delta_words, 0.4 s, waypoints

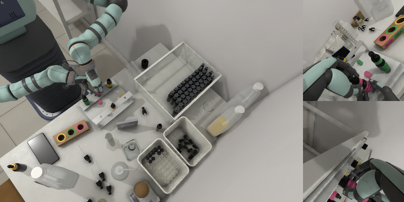R -179 883 408, 66 31 -68, 72 0 69, 18, tips 13 22 105, 20 53 106, 5 53 105. L -177 838 404, 0 100 1, -61 0 80, 14, tips 13 -27 104, 20 -55 105, 6 -53 105. Base. Camera 928, 9 92 38, 100 -9 0

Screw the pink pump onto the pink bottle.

R away 1 tipaway 0 close 15t501512497i499493498m500496498 L away 1 cw 48 close 14t501488496i499506498m499507497 B500500500
